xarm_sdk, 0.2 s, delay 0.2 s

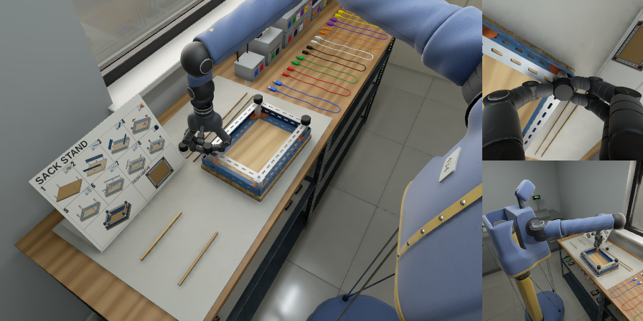R 764 -244 108, 1 0 -100, 98 21 1, 26, tips 0 -25 158, 15 22 160, -15 24 160. Base. Camera 369 443 987, 24 -59 -77, -94 -35 -2
arm.set_servo_cartesian([764.3, -244.3, 107.8, 179.2, 0.0, 101.9])
arm.set_gripper_position(144)
arm.move_thumb(0.0, -25.3, 158.0)
arm.move_index(15.2, 22.2, 160.1)
arm.move_middle(-15.2, 23.8, 159.7)
base.move(0.0, 0.0, 0.0)

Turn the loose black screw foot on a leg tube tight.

arm.set_servo_cartesian([764.7, -244.6, 107.0, 179.5, 0.0, 102.1])
arm.set_gripper_position(195)
arm.move_thumb(0.0, -29.1, 158.0)
arm.move_index(15.2, 26.8, 160.1)
arm.move_middle(-15.2, 28.5, 159.8)
